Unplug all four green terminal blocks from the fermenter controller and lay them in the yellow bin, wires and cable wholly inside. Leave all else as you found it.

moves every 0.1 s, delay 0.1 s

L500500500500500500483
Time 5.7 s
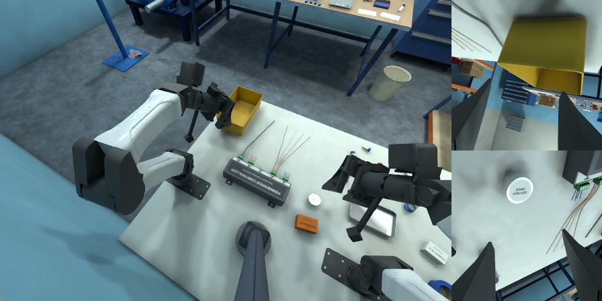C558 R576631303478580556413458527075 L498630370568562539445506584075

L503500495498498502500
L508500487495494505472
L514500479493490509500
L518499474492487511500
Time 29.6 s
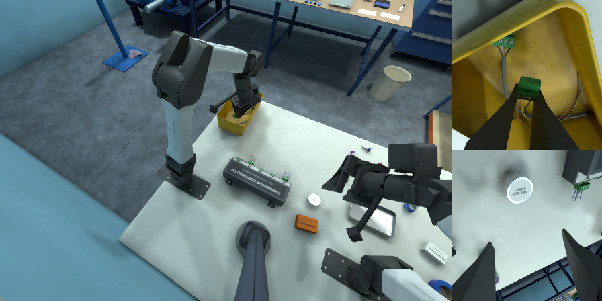C558 R576631303478580556413458527075 L512651389520598509463499593019

hold
hold
hold
hold
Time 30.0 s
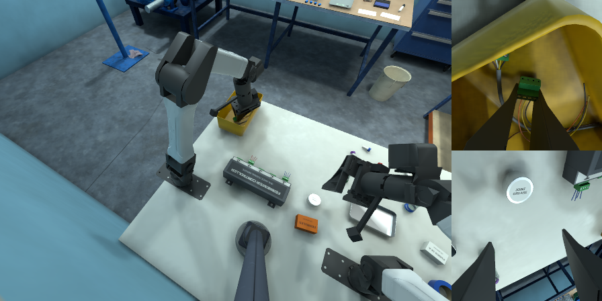C558 R576631303478580556413458527075 L512654389520598509464498593019

hold
L502506497499502500511
hold
hold
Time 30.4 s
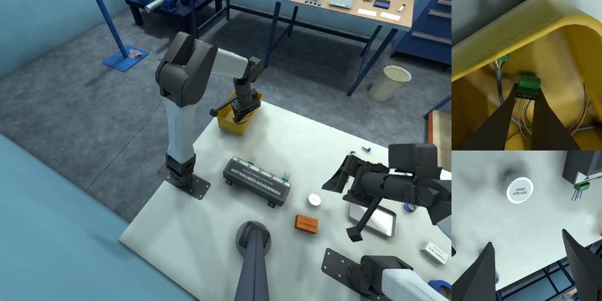C558 R576631303478580556413458527075 L513654389520597510464498593030

L501505496
hold
L501505497
hold
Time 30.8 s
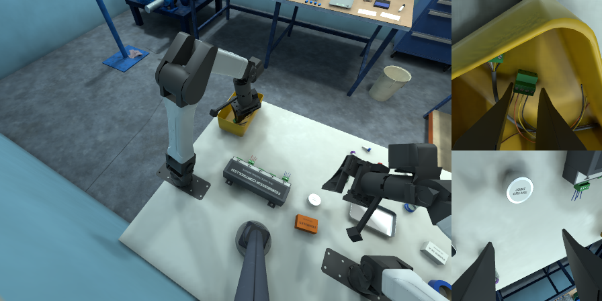C558 R576631303478580556413458527075 L512655389520598509464498593030

hold
L501488497499499499500
L501470497499495499500
L502452496500492498500
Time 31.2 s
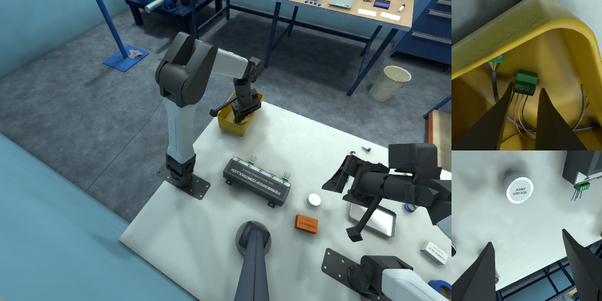C558 R576631303478580556413458527075 L512654389519598509463499593030

L505440496503489496500
L507441487504487495500
L508451474504485495503
L510467458504483496500
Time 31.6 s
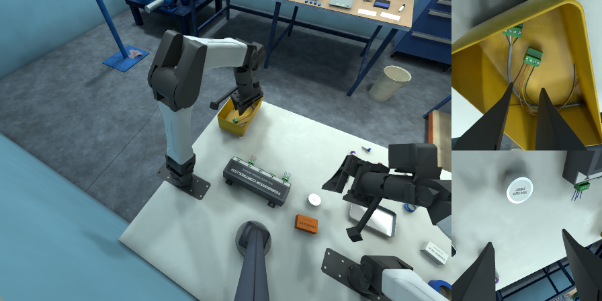C558 R576631303478580556413458527075 L513637386521597512452499588030

L512479447504482496500
L511491436503481496500
L510500433503480496500
L510507434504479496500
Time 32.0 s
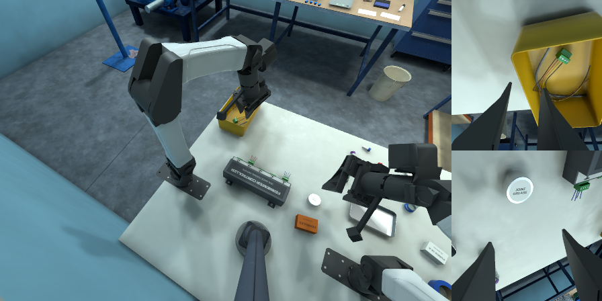C558 R576631303478580556413458527075 L518630365523595521432500574033

L511514437504480496500
L511521442504481496500
L510526448504483496500
L507527459503486497500
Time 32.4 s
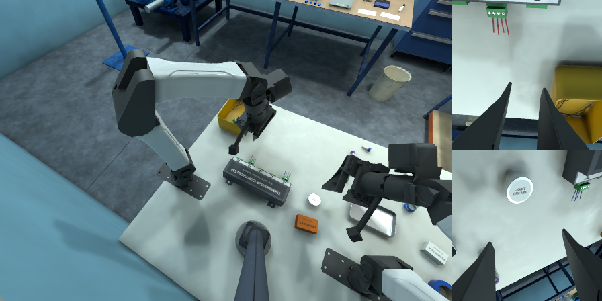C558 R576631303478580556413458527075 L522635346521594528419500559033

L505524470503489497500
L503516482
hold
hold
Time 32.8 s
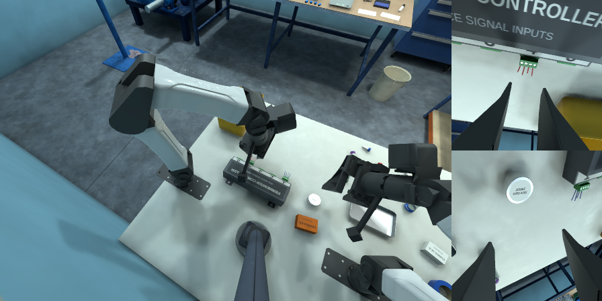C558 R576631303478580556413458527075 L524642337520592533413502549033

L499504500
L499505500
L499511500
L500517500
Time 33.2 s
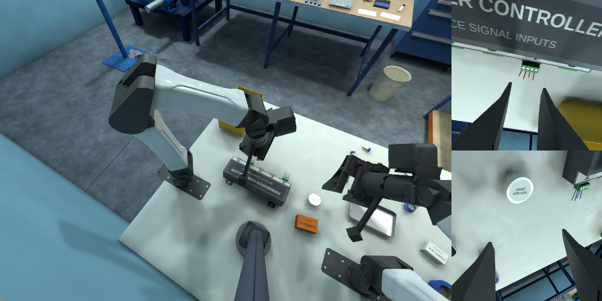C558 R576631303478580556413458527075 L524643336520592533413502549033

L500523500
L500524500
L500523500
L499519501501499501467
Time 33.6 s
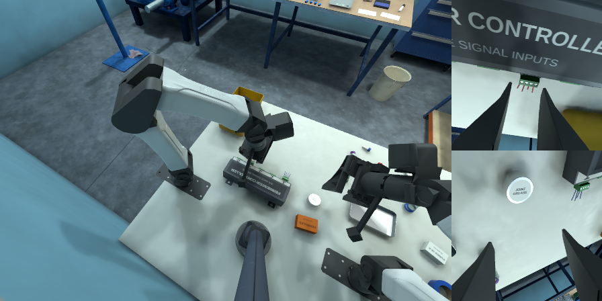C558 R576631303478580556413458527075 L524649336521592533413502549033

hold
L499506501
L500504500500500500500
hold
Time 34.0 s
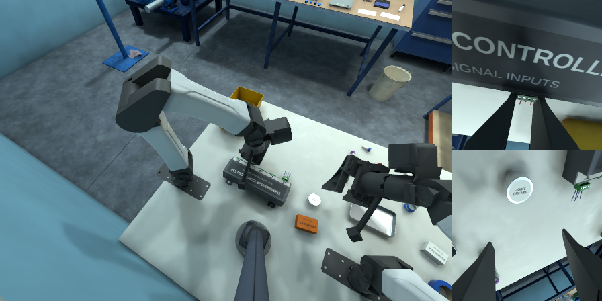C558 R576631303478580556413458527075 L524651337520592535412501547019

hold
L509497508504498496500
L518490518508496491500
L528484526513495487500
L536478534516493483500
L543472541520491479500
L549466547523490476500
L554461553525488473500
L558457557527487471500
L561453561529486469500
L563450563530485468500
L563450563530485467500
hold
L561450559
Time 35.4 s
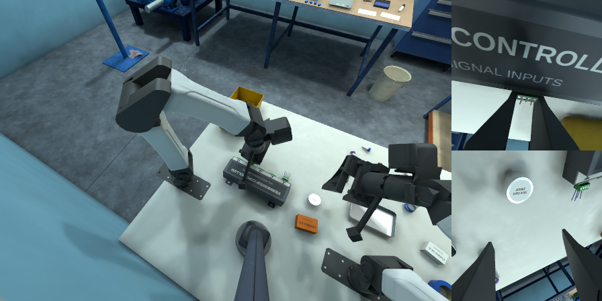C558 R576631303478580556413458527075 L527650342523588542411502545019

hold
L519476519509496489500
L503481523503498496500
L496477534500500499500
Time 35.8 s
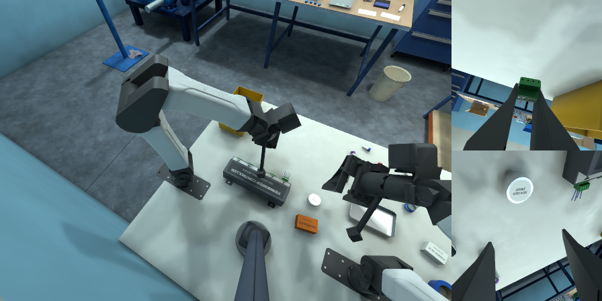C558 R576631303478580556413458527075 L539641352535574558409514539019

L492472546496502501500
L488472550493504504500
L484474554491505506500
L481481557491505507500
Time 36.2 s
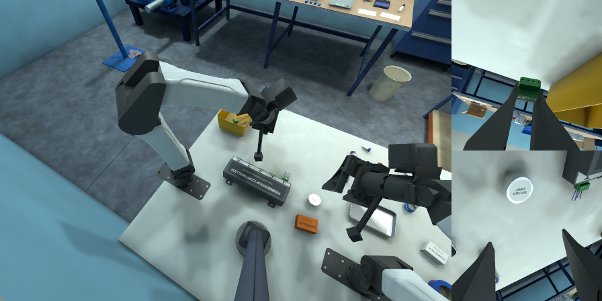C558 R576631303478580556413458527075 L535632369534578552409513540019

L479489560490505508500
L478494560489505508500
L479496560489504508500
L480497558490504508500
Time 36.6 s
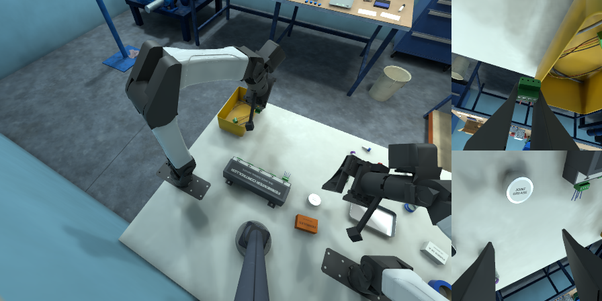C558 R576631303478580556413458527075 L529629387530585542411510544019

L481499552491504507500
L483500544492504506500
L488501529494502504500
L493501515496501502500
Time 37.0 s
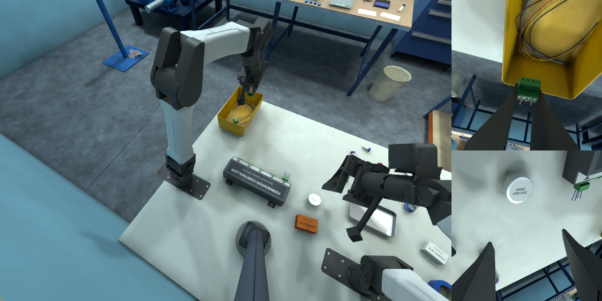C558 R576631303478580556413458527075 L523628404525591533412507547019

hold
hold
L500517503498501502500
L500533504497501505500
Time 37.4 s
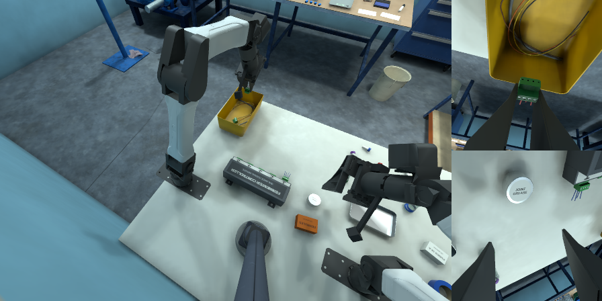C558 R576631303478580556413458527075 L522629405524592531412507547019

L499548505496500507500
L497554503495500508500
L497553502495500507500
L498547501496501506500
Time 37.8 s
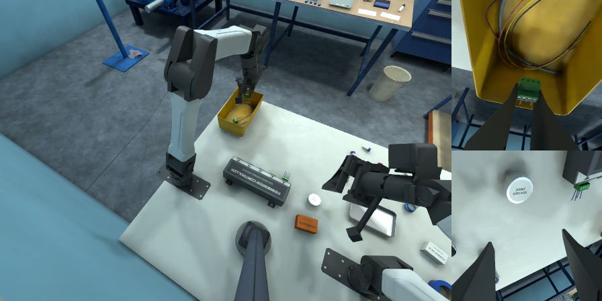C558 R576631303478580556413458527075 L522642407518594528412503547019

L499537501
L499529500499501503500
L499520499
hold
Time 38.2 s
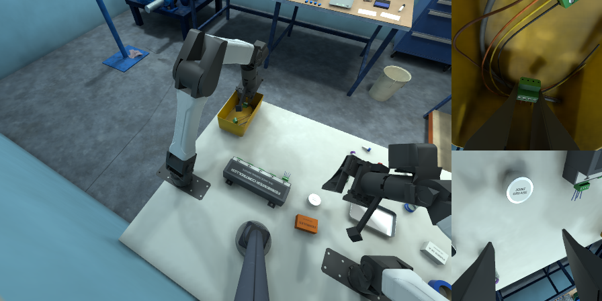C558 R576631303478580556413458527075 L522653408515595526412501547019

hold
hold
L499507499500501502511
hold
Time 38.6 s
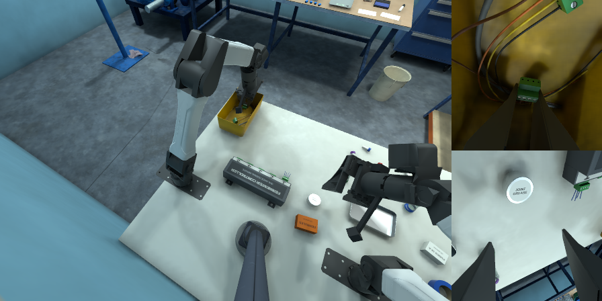C558 R576631303478580556413458527075 L522653408515595526412501547028

hold
L500507498
hold
hold
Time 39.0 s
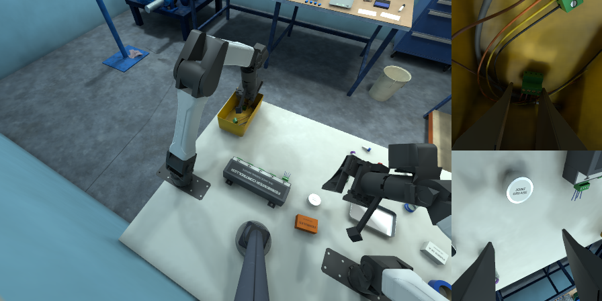C558 R576631303478580556413458527075 L522653408515595526412501547030

L499507499499500501500
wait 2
R502499498 L500490499
R504499496 L500473499500501501500
R508498493 L501455498
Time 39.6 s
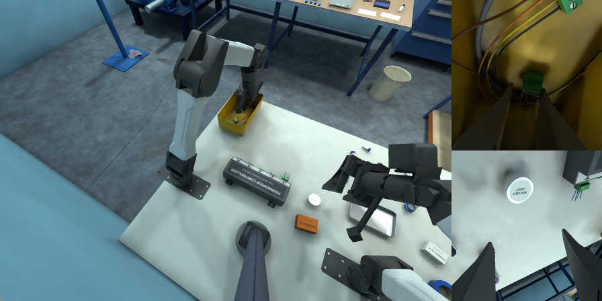C558 R577631302479580556413458527075 L521652407514596524412501547030

R512497490 L503443496503501499500
R514496487 L507442486
R515496485 L511448474505500498500
R515496485 L516463459504500498500
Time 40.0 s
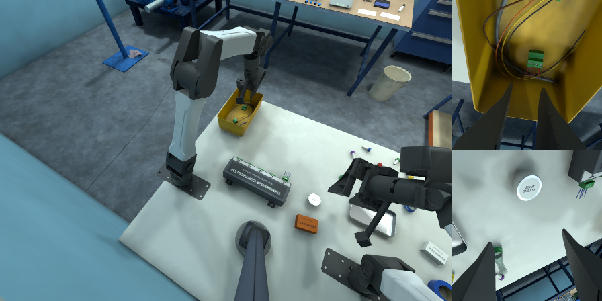C558 R581630299479580556413458527075 L523636403514596525412500548030

R514496486 L520475448504500498503
R511496489 L520488438503500498500
R508495493 L519497433
L519502433502500499500
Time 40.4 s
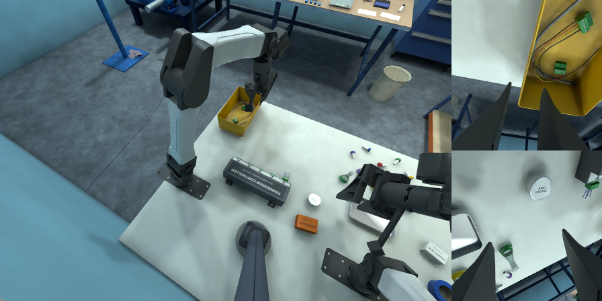C558 R585630295478580555413458527075 L530630384517594528412501548033

L520504434503500499500
L521506435504500498500
L521508435
L521510435503499498500
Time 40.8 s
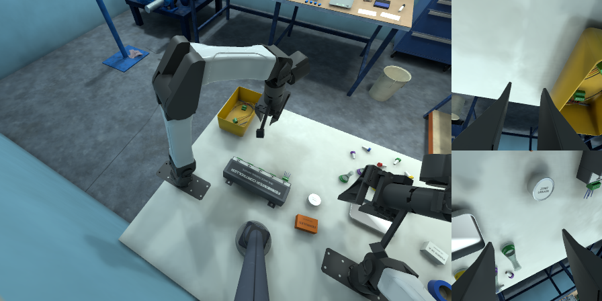C558 R586630294478581555413458527075 L538633361518594530413501549033

L521511435503499498500
L521511435503500498500
L521511436503500498500
L520515438503500499500
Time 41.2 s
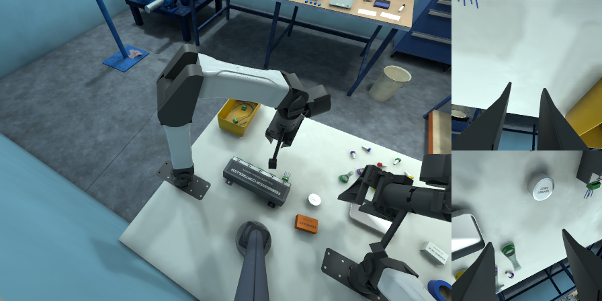C558 R586630294478580555413458527075 L546635339521592533413503549033

L518519443503500500500
L515518455
L513515467
L510509480
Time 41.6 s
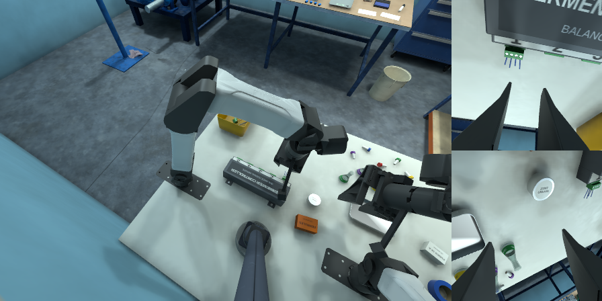C558 R586630294478580555413458527075 L550642323520592534413501549033

hold
hold
hold
L506507498
L506514498
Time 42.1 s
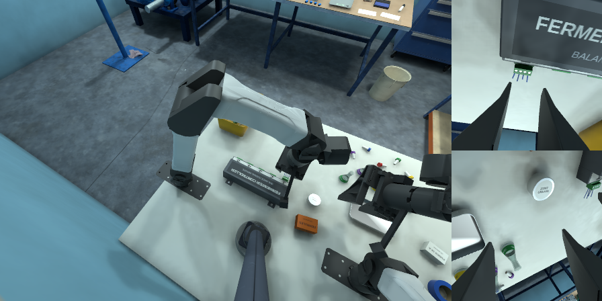C558 R586630294478580555413458527075 L550643321520592534413501549033

L505520498
L501523499
L500524500
L500521501502499501467
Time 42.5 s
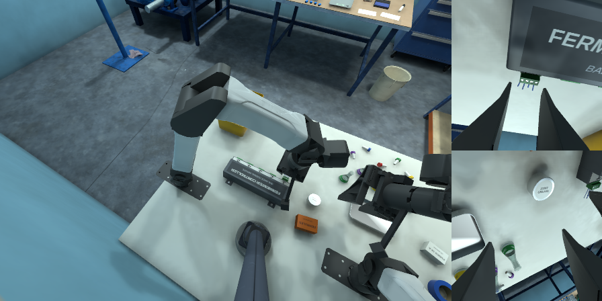C558 R586630294478580555413458527075 L552648320522592534413502549033

hold
L500508500501500500500
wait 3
L507502509504498496500
L515496519508496493500
L522492528512494489500
L529487537516492486500
L534482545519490483500
L539478552522488480500
L542474558524487478500
L545471563526485476500
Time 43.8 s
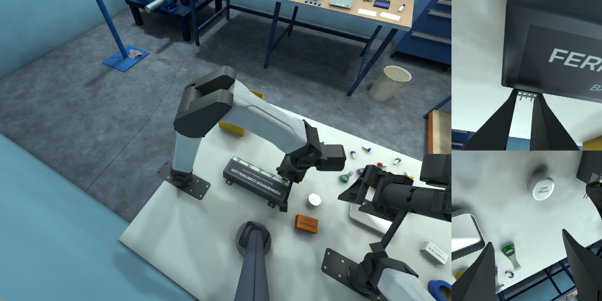C558 R586630294478580555413458527075 L553650322521591536412502547019

L548468567528484475500
L549466569529483474500
L549466569
hold
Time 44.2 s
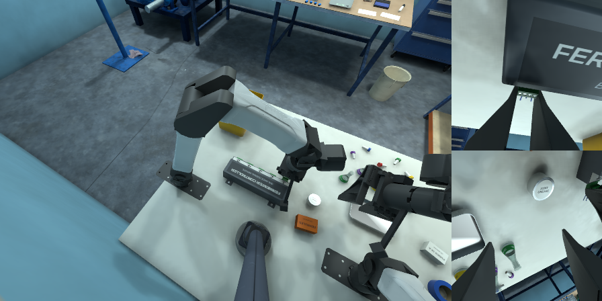C558 R586630294478580555413458527075 L557648330526584548410503543019

hold
L515484515
L507489509
L498487517501500496500
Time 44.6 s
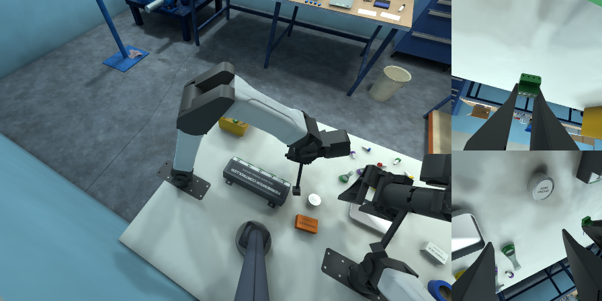C558 R586630294478580555413458527075 L563643339531574559407509536019

L485483529499501498500
L471480542496502501500
L462479548494503503500
L459480549492504503500
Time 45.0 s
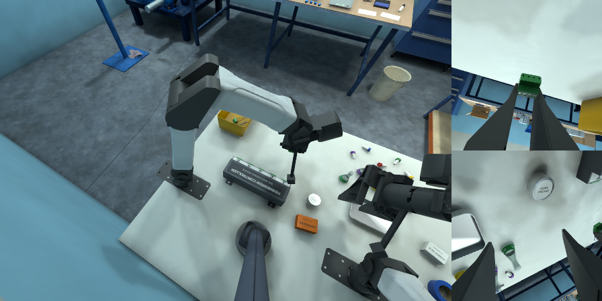C558 R586630294478580555413458527075 L556638351531576556408510537019

L456480549492505504500
L453482550491505505500
L451484550491505506500
L450486550491505506500
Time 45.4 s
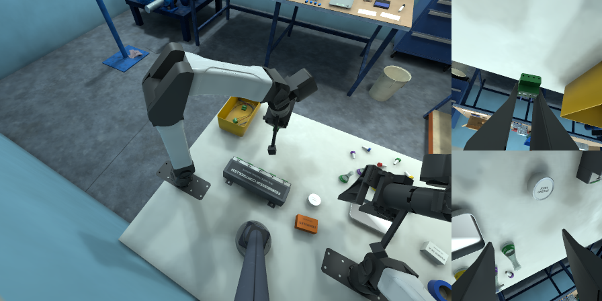C558 R586630294478580555413458527075 L541633368529583547409509541019

L453486551491505505500
L455486552492505503500
L458489551492504503500
L461495546493504504500
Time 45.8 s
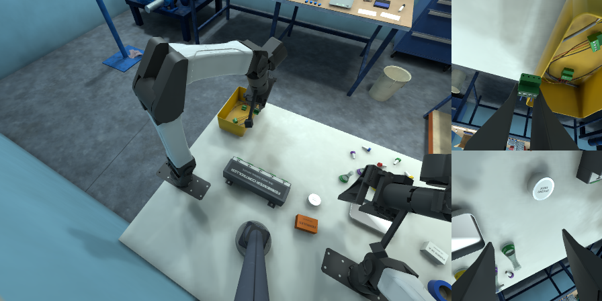C558 R586630294479580555413458527075 L526629385527589538411508545019

L466499539493503504500
L476501525495502503500
L488500513
L495500505498501501500
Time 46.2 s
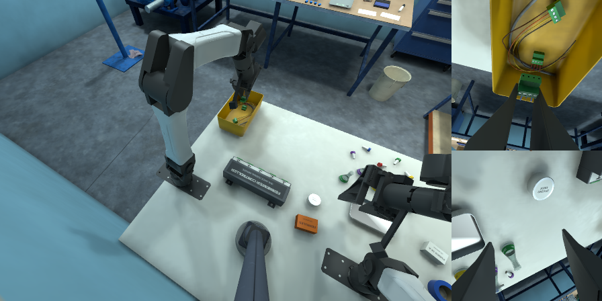C558 R586630294479580555413458527075 L517629395524592532412507547019

hold
hold
L501515502498500502500
L501530503497500505500
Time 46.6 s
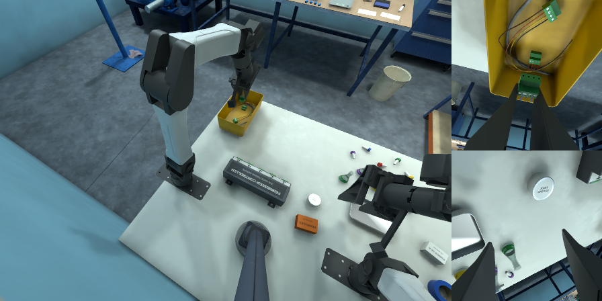C558 R586630294479580555413458527075 L517629395524592531412507547019

L500545504496500507500
L498554504495500508500
L498553502496501507500
L499547501497501506500
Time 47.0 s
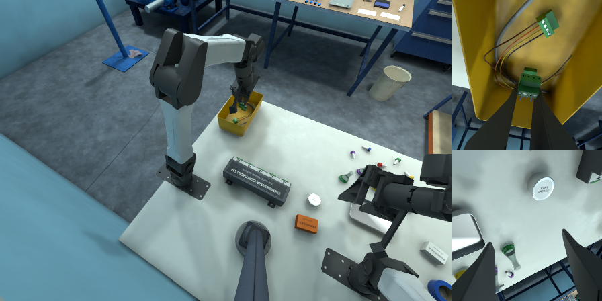C558 R586630294479580555413458527075 L517644397517595527411503546019

L499537500498501504500
R500496500 L499529500
L499519499
L499512498
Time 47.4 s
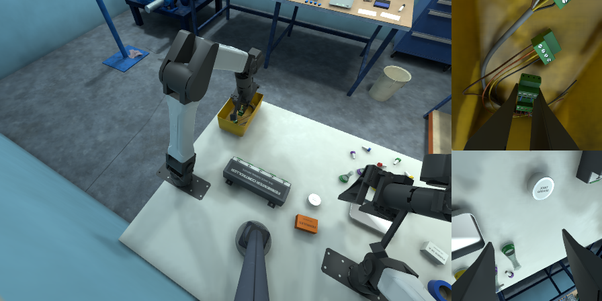C558 R586630294479580556413458527075 L517653398515595526412501547019

hold
hold
L499506499499501502511
hold
hold
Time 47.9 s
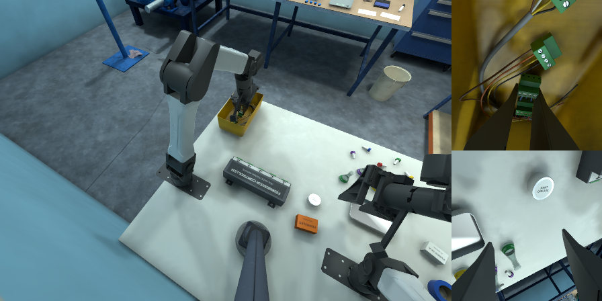C558 R586630294479580556413458527075 L517654398515596525412501547030

hold
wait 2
L499487499501501500500
L499470499503501500500
L499450498505501499500
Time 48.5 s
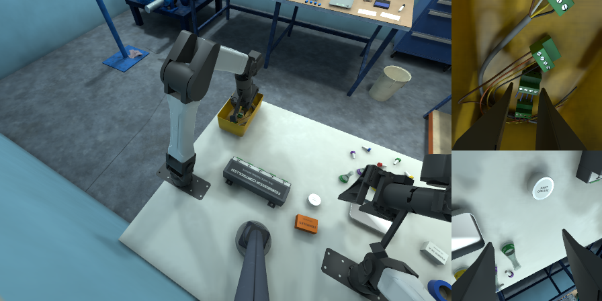C558 R586630294479580556413458527075 L516652397514596525412501547030

L500435498507500497500
L499429494508500496500
L497431487507500496500
L494440482506500497500
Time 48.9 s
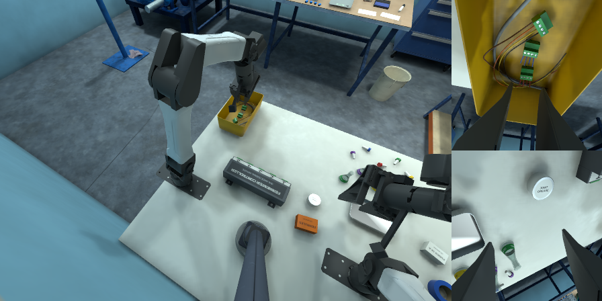C558 R586630294479580556413458527075 L515632395517593531412501547030

L492450480505500498500
L494465485
hold
L499489497502500499500
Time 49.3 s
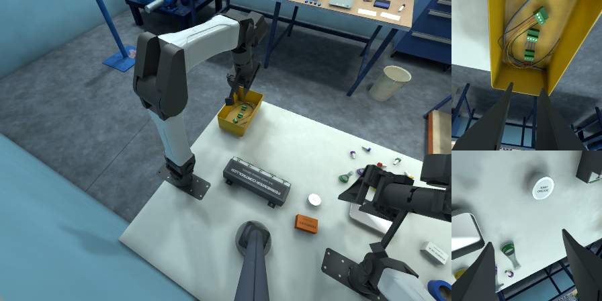C558 R586630294479580556413458527075 L513620390519592534412501547030

hold
hold
hold
hold
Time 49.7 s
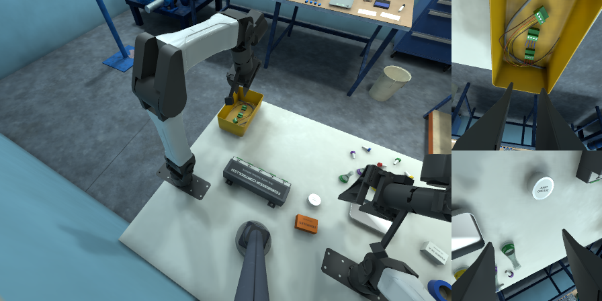C558 R586630294479580556413458527075 L513620390519592534412501547030

hold
hold
hold
hold
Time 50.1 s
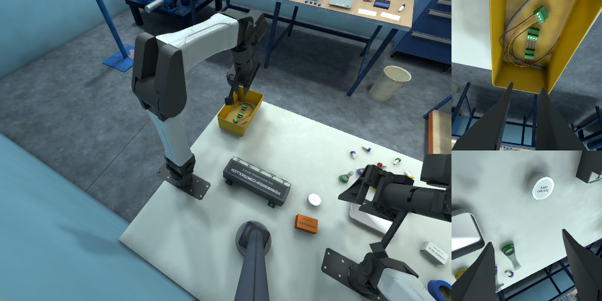C558 R586630294479580556413458527075 L513620390519592534412501547030

hold
hold
hold
hold
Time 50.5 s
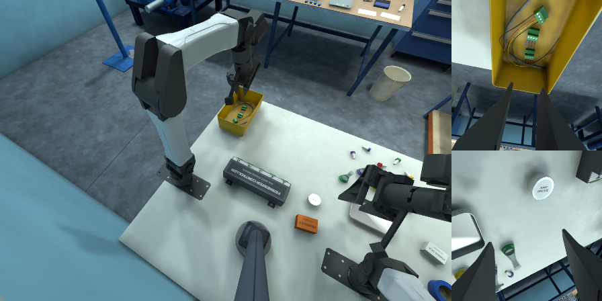C558 R586630294479580556413458527075 L513620390519592534412501547030

done
